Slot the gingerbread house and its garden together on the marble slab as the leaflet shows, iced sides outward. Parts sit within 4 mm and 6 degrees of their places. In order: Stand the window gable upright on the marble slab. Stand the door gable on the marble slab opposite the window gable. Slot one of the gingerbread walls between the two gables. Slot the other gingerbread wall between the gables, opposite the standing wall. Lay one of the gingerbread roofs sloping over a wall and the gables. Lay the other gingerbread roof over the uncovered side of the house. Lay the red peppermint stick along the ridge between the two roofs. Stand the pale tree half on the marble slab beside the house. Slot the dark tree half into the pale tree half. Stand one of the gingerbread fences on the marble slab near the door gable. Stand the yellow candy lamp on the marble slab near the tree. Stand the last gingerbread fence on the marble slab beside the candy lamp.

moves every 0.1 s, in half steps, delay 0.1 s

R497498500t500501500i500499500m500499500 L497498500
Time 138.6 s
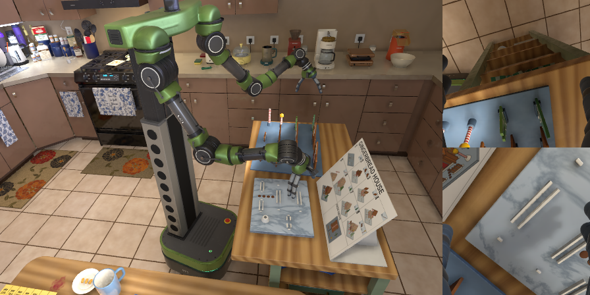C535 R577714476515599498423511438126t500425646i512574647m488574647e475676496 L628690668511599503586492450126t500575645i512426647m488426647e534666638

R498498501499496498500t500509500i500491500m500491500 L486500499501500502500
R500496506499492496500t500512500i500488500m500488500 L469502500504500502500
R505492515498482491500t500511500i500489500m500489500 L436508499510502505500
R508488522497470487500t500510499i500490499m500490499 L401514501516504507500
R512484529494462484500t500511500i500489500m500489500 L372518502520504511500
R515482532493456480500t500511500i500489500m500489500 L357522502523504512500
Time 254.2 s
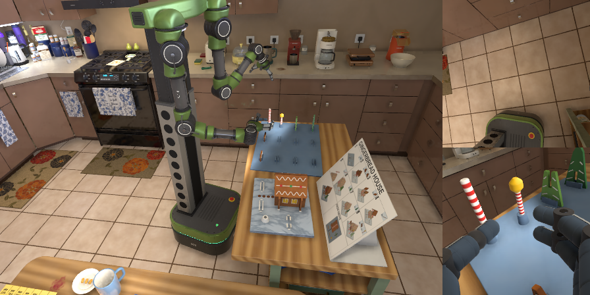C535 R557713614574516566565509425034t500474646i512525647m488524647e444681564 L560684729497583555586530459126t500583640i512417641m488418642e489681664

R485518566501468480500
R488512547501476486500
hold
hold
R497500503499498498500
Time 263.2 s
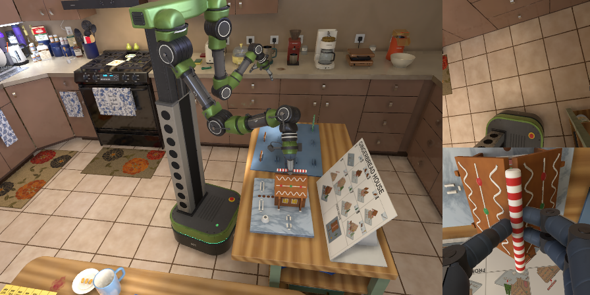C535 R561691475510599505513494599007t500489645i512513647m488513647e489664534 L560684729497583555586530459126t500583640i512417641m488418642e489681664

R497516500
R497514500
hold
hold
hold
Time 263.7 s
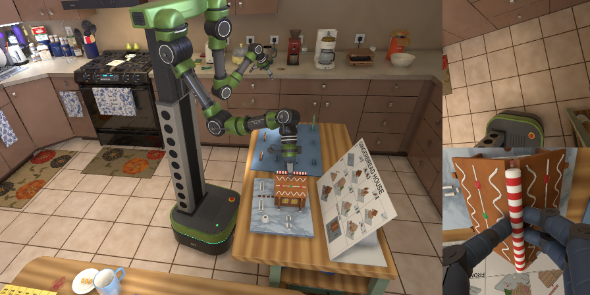C535 R561694475510599505513494599007t500489645i512513647m488513647e489665534 L560684729497583555586530459126t500583640i512417641m488418642e489681664

R498500501
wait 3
Rt500506498i500494498m500494498
Rt500502499i500498499m500498499
Rt500499500i500501500m500501500
Rt500498500i500502500m500502500
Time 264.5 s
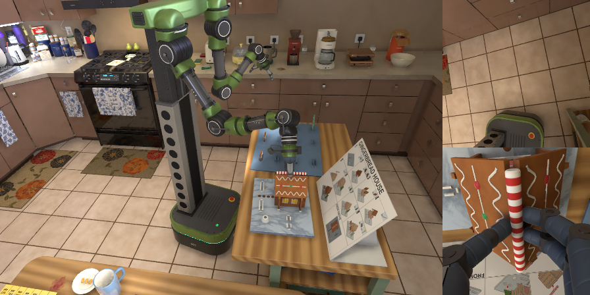C535 R561694475510599505513494599009t500488646i512513647m488513647e489665535 L560684729497583555586530459126t500583640i512417641m488418642e489681664

Rt500497500i500503500m500503500
Rt500496500i500504500m500504500
Rt500490500i500509500m500508500
Ri500506500
hold
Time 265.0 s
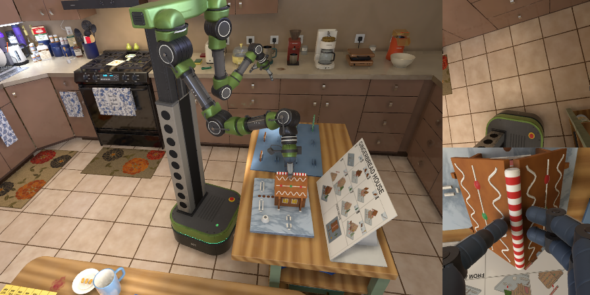C535 R561694475510599505513494599022t500480646i512520647m488519647e489665535 L560684729497583555586530459126t500583640i512417641m488418642e489681664

hold
R496496501
R494478500
R492460499499502498500
R485444497499508496500
R475444498502518490500
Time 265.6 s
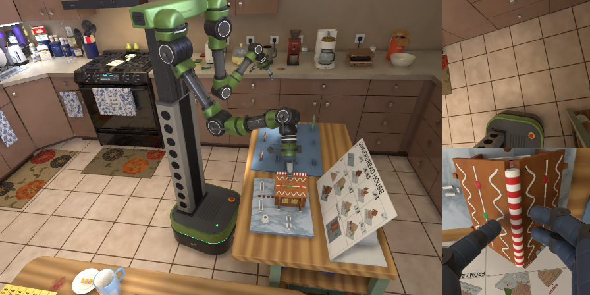C535 R560692475510599505513494599029t500476646i512522647m488523647e489665534 L560684729497583555586530459126t500583640i512417641m488418642e489681664

R456456498504538480500
R439472497506556471500
R424486497506572464500
R415494496507580459500
R412502496507584459500
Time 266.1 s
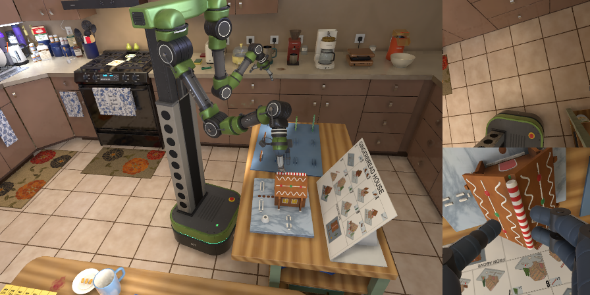C535 R553684475524597503536489593029t500476646i512522647m488523647e484668535 L560684729497583555586530459126t500583640i512417641m488418642e489681664

R412508496509584458500
R412514496507586459500
R414518498507586459500
R412520496507586459500
R412520496506586458500
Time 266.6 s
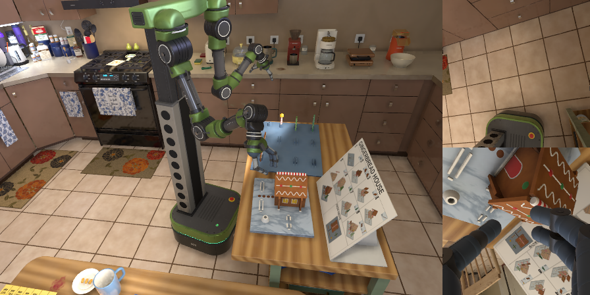C535 R537686474547587487574469560029t500476646i512522647m488523647e469675541 L560684729497583555586530459126t500583640i512417641m488418642e489681664

R414520498506586458500
R414520498507586459500
R414520498507586459500
R415520499509588461500
R415518499509588461500
